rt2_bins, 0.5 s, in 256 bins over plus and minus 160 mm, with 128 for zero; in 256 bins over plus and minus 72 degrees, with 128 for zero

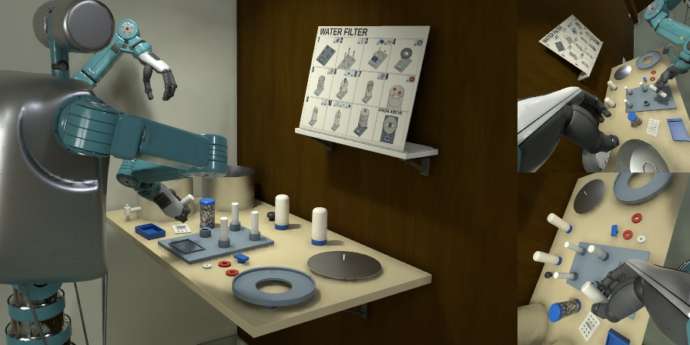R 443 144 126, 66 68 -33, 26 -61 -75, 16, tips 14 30 124, 23 61 125, 6 62 125. L 490 399 413, -1 0 -100, -64 77 0, 36, tips 15 -21 125, 24 -73 125, 6 -73 126. Base. Camera -269 -1382 618, 52 82 -23, 84 -54 1

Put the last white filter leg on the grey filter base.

0 135 132 133 112 105 153 250 127 128 128 129 128 128 128 128 128 128 128 128 128 128 128 158 128 128 128 128 128 128 128 128 128 128 128 128
